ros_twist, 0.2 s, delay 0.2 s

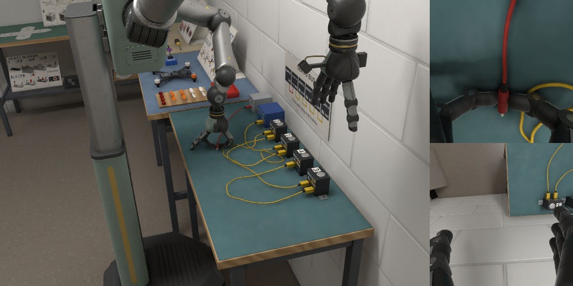R 457 -614 433, 0 0 -100, 0 100 0, 126, tips 0 -75 145, 23 74 147, 0 74 147, -23 74 147. L 297 29 -4, -5 2 -100, 93 -35 -6, 9, tips 0 16 124, 23 -98 134, 0 -11 127, -23 -98 133. Base. Camera -3 -1444 888, 17 85 -50, 97 -23 -6

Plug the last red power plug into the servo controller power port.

right_twist: {linear: {x: 0.001, y: -0.003, z: -0.002}, angular: {x: 0.00, y: 0.00, z: 0.00}}
right_gripper: {position: 0.126}
right_thumb: {thumb_x: 0.000, thumb_y: 0.000, thumb_z: 0.000}
right_index: {index_x: 0.000, index_y: 0.000, index_z: 0.000}
right_middle: {middle_x: 0.000, middle_y: 0.000, middle_z: 0.000}
right_ring: {ring_x: 0.000, ring_y: 0.000, ring_z: 0.000}
left_twist: {linear: {x: -0.003, y: -0.001, z: 0.112}, angular: {x: 0.00, y: 0.00, z: 0.00}}
left_gripper: {position: 0.036}
left_thumb: {thumb_x: 0.000, thumb_y: 0.009, thumb_z: 0.007}
left_index: {index_x: 0.000, index_y: 0.011, index_z: 0.011}
left_middle: {middle_x: 0.000, middle_y: -0.005, middle_z: 0.001}
left_ring: {ring_x: 0.000, ring_y: -0.007, ring_z: -0.002}
cmd_vel: {linear: {x: -0.002, y: -0.001}, angular: {z: 0.00}}
